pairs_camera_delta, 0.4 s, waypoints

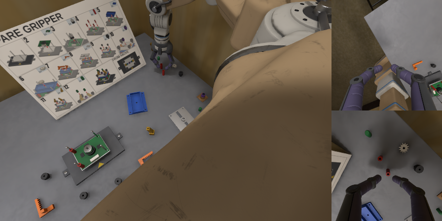R -15 -215 770, 0 50 87, 97 22 -13, 24, tips 0 -21 146, 0 20 147. L -464 394 234, 0 50 87, -22 -84 49, 18, tips 0 18 146, 0 -17 146. Base. Head -54 60. Camera 618, 0 -50 -87

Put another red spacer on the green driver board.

R: position x=+3 y=+16 z=+25 grip=-1 index index_x=+0 index_y=+0 index_z=+0 | L: position x=+0 y=+0 z=+0 thumb thumb_x=+0 thumb_y=-1 thumb_z=+0 index index_x=+0 index_y=+0 index_z=+0 | head pan=+0.1 tilt=+0.0
